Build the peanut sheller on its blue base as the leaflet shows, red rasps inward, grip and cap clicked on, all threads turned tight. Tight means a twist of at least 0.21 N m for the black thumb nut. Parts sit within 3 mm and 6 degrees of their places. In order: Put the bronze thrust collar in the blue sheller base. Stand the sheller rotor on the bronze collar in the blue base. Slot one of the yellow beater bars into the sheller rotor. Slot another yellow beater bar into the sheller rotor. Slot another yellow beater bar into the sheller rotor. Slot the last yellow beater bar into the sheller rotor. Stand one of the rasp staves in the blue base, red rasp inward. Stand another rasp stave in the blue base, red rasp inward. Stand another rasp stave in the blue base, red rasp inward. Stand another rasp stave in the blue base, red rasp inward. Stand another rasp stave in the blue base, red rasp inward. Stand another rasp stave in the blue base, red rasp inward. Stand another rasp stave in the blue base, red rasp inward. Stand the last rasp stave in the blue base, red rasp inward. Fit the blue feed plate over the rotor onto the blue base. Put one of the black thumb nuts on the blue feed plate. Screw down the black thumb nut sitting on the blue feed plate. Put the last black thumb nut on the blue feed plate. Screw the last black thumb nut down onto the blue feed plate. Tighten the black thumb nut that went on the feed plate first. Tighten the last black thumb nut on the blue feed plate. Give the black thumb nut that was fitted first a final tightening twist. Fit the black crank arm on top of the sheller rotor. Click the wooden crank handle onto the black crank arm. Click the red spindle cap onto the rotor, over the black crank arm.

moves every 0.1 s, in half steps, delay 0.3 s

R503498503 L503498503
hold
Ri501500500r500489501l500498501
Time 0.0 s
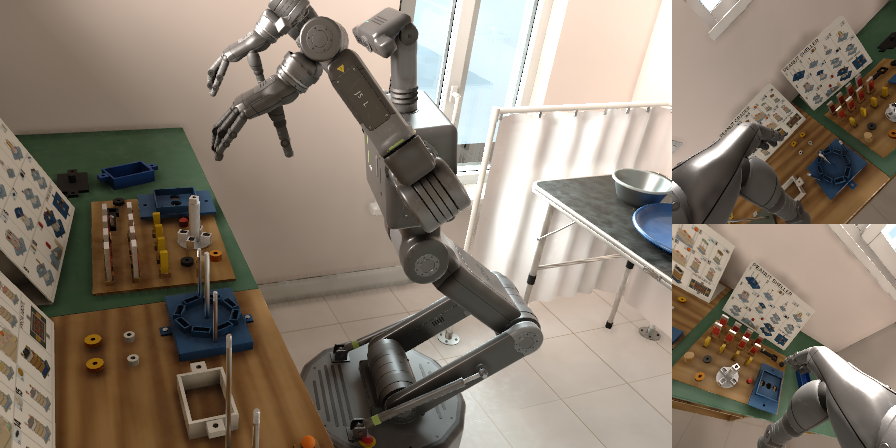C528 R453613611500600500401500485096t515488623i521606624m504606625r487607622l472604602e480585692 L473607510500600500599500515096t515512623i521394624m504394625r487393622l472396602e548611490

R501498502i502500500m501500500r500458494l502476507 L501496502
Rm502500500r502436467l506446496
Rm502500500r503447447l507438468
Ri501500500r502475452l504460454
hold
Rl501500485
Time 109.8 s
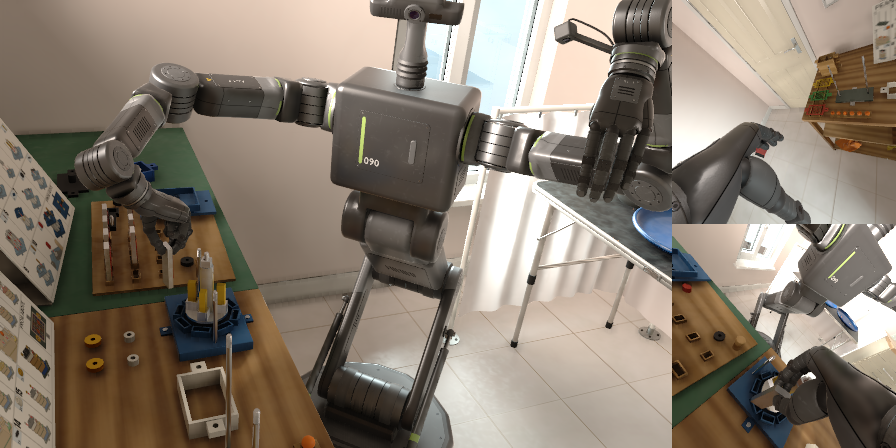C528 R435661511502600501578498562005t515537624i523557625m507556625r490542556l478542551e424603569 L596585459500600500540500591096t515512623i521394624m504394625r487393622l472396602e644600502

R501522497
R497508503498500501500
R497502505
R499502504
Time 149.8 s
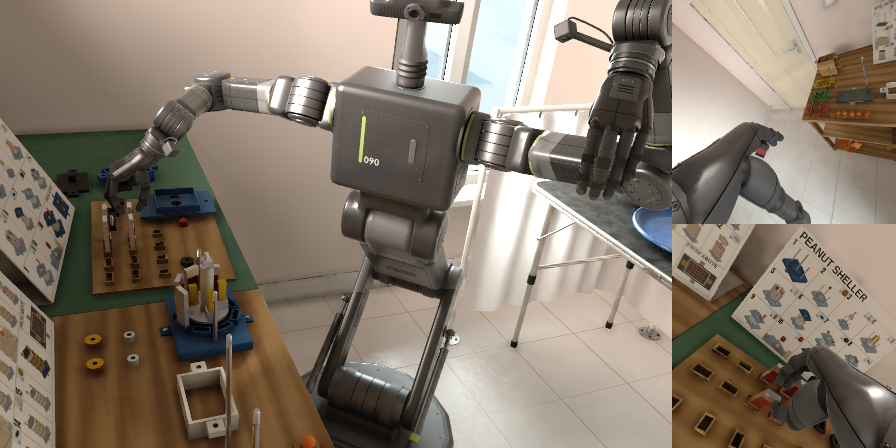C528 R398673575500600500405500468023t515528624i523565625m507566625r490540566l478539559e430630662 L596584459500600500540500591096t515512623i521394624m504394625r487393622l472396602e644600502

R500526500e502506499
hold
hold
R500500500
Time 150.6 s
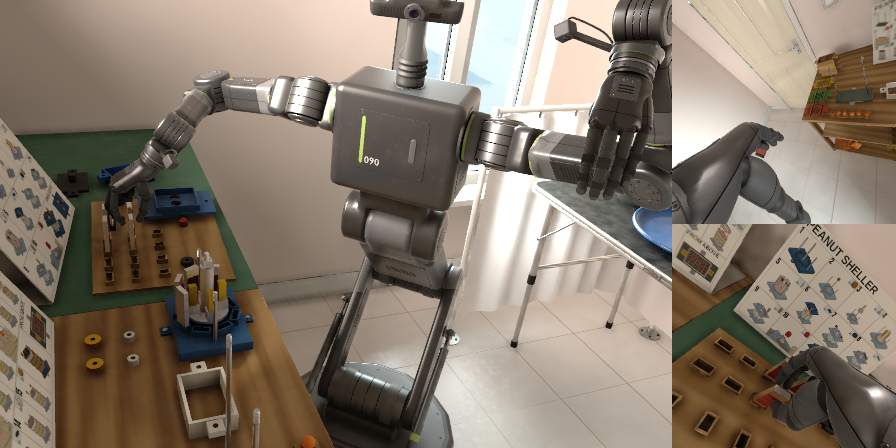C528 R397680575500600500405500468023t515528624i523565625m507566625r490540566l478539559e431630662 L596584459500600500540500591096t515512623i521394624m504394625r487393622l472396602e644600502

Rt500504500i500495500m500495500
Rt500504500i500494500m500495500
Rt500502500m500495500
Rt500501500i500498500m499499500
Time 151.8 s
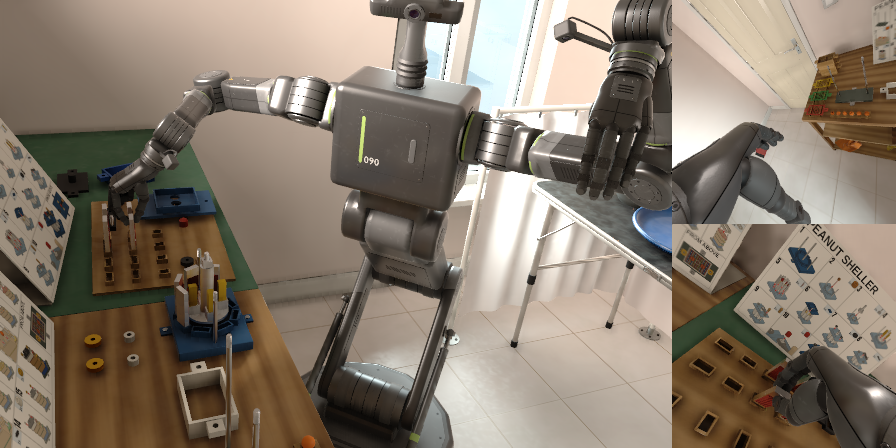C528 R397680575500600500405500468005t515536624i523555625m507556625r490540563l479539557e431630662 L595584459500600500540500591096t515512623i521394624m504394625r487393622l472396602e644600502

hold
Rr500501497l500501498
R500494500
R500488500
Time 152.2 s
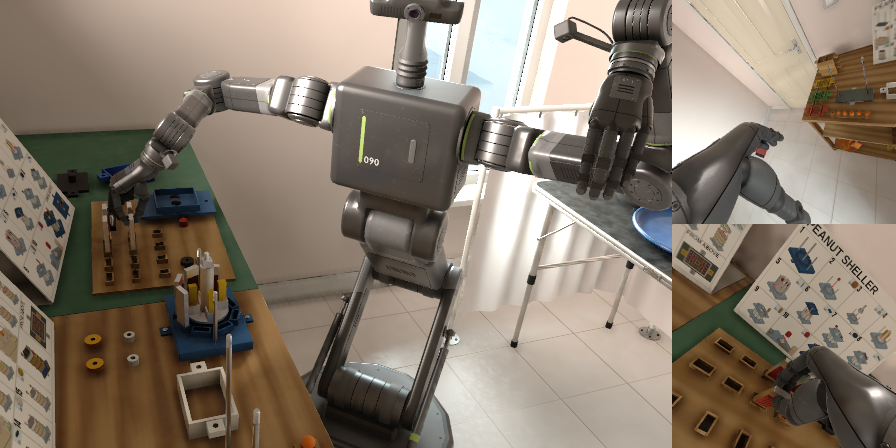C528 R397680575500600500405500468005t515535624i524555626m507556625r490540559l479540554e431630662 L595584459500600500540500591096t515512623i521394624m504394625r487393622l472396602e644600502

R502482499r499501499l500501499
R504478499
R512464498500490500500
R525452498502474499500r500502499l500501499
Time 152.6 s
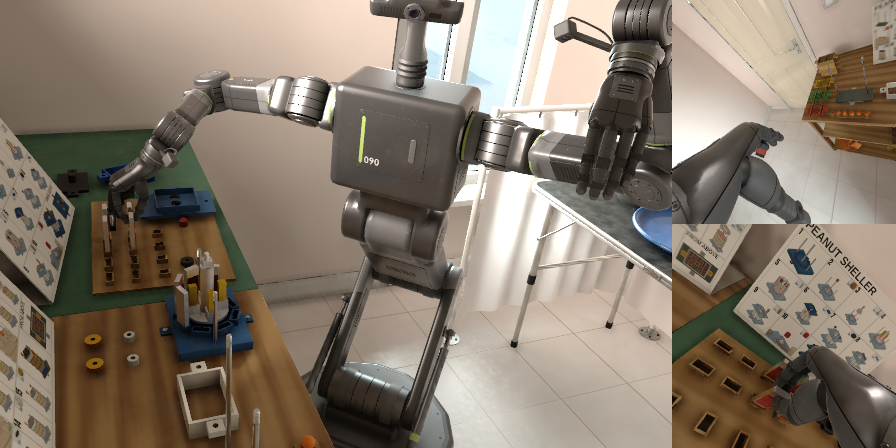C528 R397679575500600500405500468005t515535624i524555626m507556625r490541557l479540552e431630662 L595584459500600500540500591096t515512623i521394624m504394625r487393622l472396602e644600502

R552444497502448499500e527522525
R576444493500424500500
R587450489498410501500
R588458487500406500500e523514518
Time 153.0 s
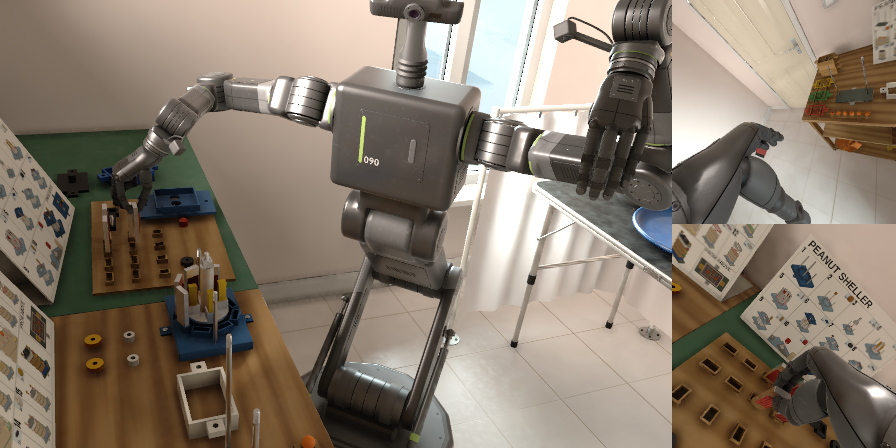C528 R401671575500600501410500457005t515535624i524555626m507556625r490542556l478542551e432630663 L595584459500600500540500591096t515512623i521394624m504394625r487393622l472396602e644600502

R584462480499406498500e506510504
R578464476499406498500e490502489
R573468471499406498500e473488477
R571470466499406498500e459480461
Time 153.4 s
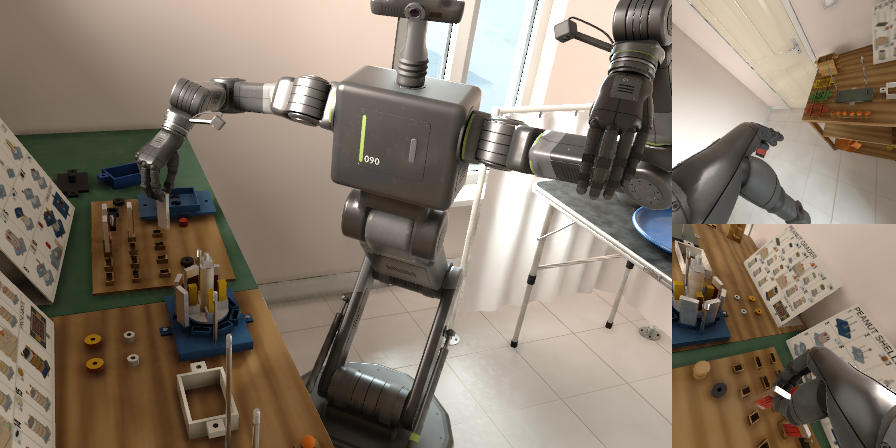C528 R418662573499600500452500413005t515535624i524555626m507556625r490543556l478542551e438634669 L596584460500600500540500591096t515512623i521394624m504394625r487393622l472396602e644599502

R567474460499408498500
R564474457499406498500
R561478454501406497500
R557480449501406497500
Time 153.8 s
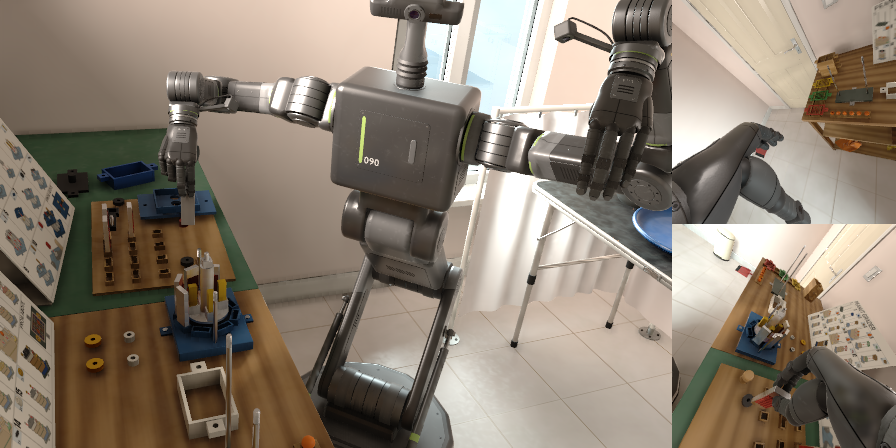C528 R433656567499600500515500401005t515535624i524555626m507556625r490543556l478542551e434633665 L596584459500600500540500591096t515512623i521394624m504394625r487393622l472396602e644600502

R553482444499408498500
R549484439499408498500
R546486436499406498500
R542488431499406498500e478420347
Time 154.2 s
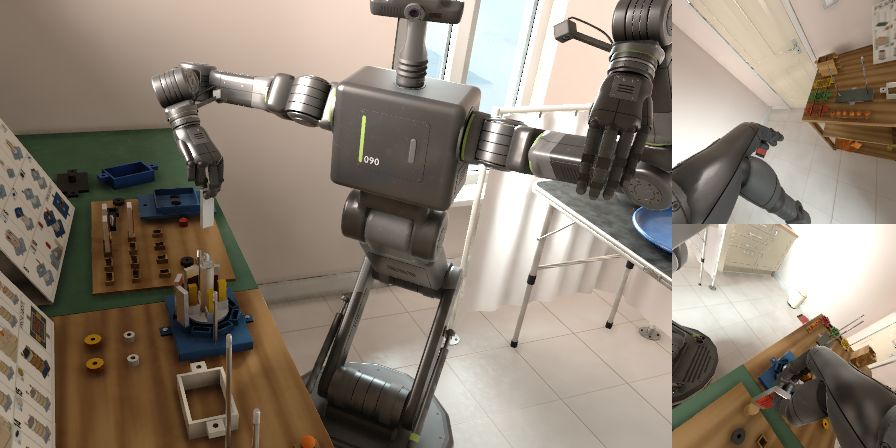C528 R445651557500600500572500431005t515535624i524555626m507556625r490543556l478542551e421621649 L595584459500600500540500591096t515512623i521394624m504394625r487393622l472396602e644599502

R537494428499408498500e495430337
R533498423500408500500e511446334
R532506420500408500500e527466330
R529516418499410498500e543482333
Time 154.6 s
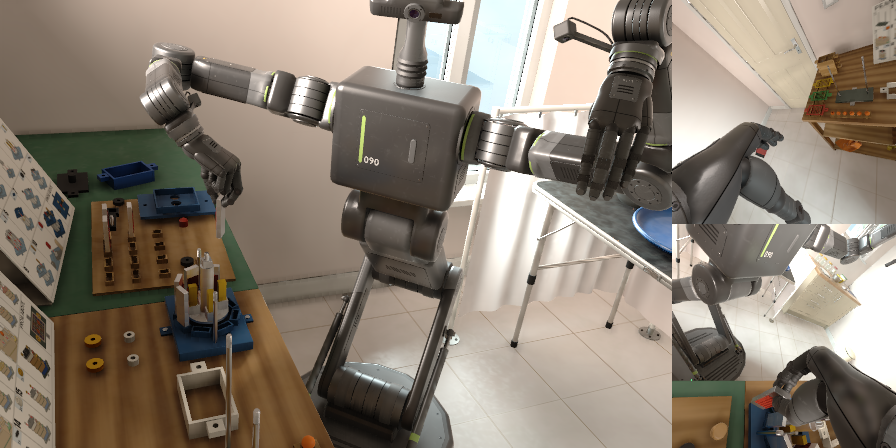C528 R454649544501600500599499490005t515535624i524555626m507556625r490543556l478542551e413605622 L595584459500600500540500592096t515512623i521394624m504394625r487393622l472396602e644600502

R522536427499422498500
R516554440498438501500
R508572468498464501500
R501578491e510534467
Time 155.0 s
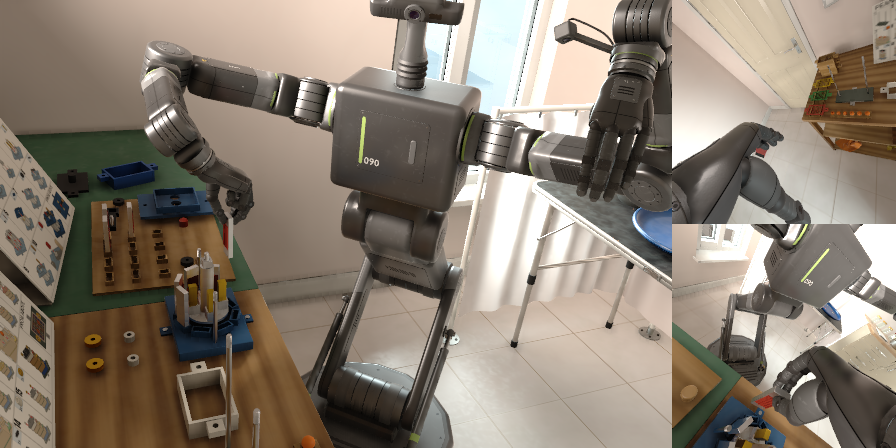C528 R460651528502600502586497551005t515535624i524555626m507556625r490543556l478542551e418596588 L596585459500600500540500591096t515512623i521394624m504394625r487393622l472396602e644600502

R497568503e501528489
R497546505e500518494
R499526503
R501512502
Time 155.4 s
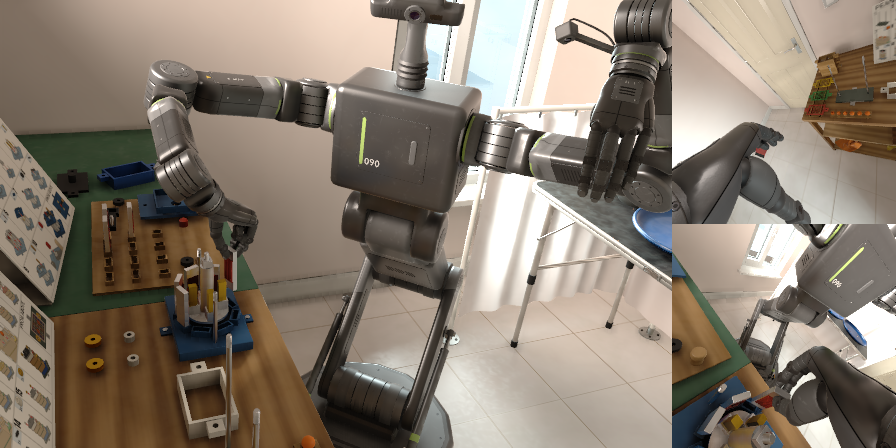C528 R462666521502600502572497569005t515535624i524555626m507556625r490543556l478542551e423602572 L596584459500600500540500591096t515512623i521394624m504394625r487393622l472396602e644600502

R501504502
R501502502
R499500503
hold
